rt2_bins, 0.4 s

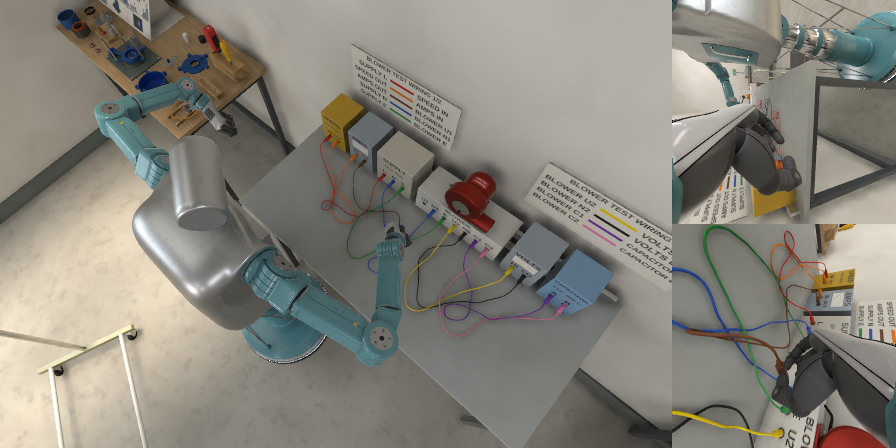R 471 -354 85, 52 -35 -78, 39 91 -15, 1, tips 16 38 106, 18 61 108, 7 45 62. L 380 424 140, 58 -27 -77, 42 91 0, 13, tips 17 -27 107, 17 -67 108, 6 -44 74. Base. Camera 22 -631 1358, 23 35 -91, 68 -72 -11

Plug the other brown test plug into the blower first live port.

0 172 156 115 118 139 201 255 128 128 128 128 128 128 128 128 128 128 128 128 128 128 128 220 128 128 128 128 128 128 128 128 128 128 128 128
